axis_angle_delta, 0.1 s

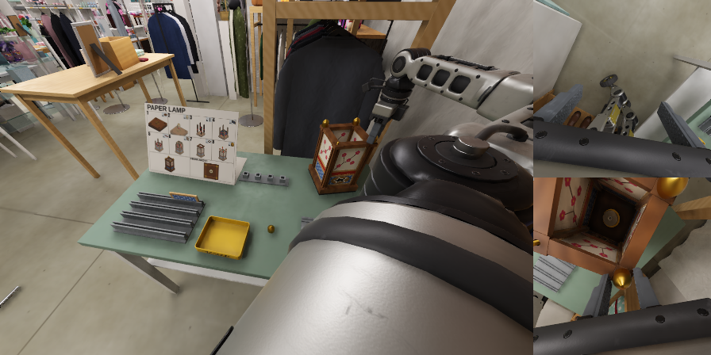R 149 -676 255, 0 0 -100, -10 -99 0, 33. L 240 400 331, 0 0 -100, 79 -62 0, 110. Base. Head -50 45. Camera 92 -62 573, 46 -54 -71, -77 -64 0

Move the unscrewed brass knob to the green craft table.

right position: 0.0 0.0 0.0; rotation: 0.00 0.00 -1.00 28.5
left position: 0.0 0.0 0.0
head: 0.2 0.0
